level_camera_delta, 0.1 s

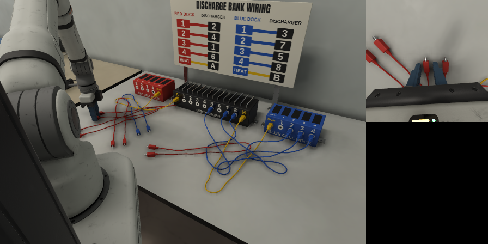R -392 539 873, 0 100 -1, -2 1 100, 26. Base. Camera 1316, -2 56 83, 100 4 0

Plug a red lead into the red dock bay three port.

R501501500500500500474 B500500500
